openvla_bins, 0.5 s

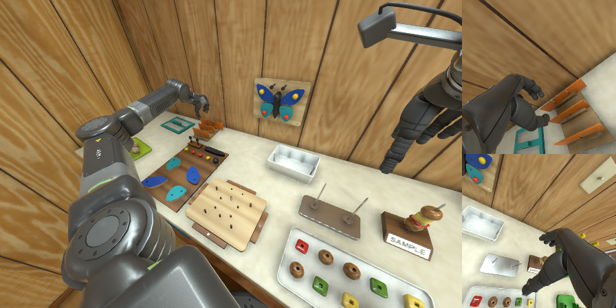R 284 -10 265, 6 75 65, 73 -48 49, 96, tips 15 -12 123, 21 106 124, 4 106 125, -13 107 122, -28 104 102. L -150 -215 808, -3 54 84, -47 74 -49, 38, tips 15 -19 124, 24 -70 126, 6 -74 125, -10 -40 66, -21 -39 60. Base. Head 47 38. Camera 476, -6 -75 -66

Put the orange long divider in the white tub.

128 128 128 128 128 128 255 128 128 128 128 128 128 128 128 128 128 128 128 128 128 128 135 132 144 128 129 127 47 128 122 128 128 131 128 128 133 128 128 128 128 128 128 128 128 128 128 128 128
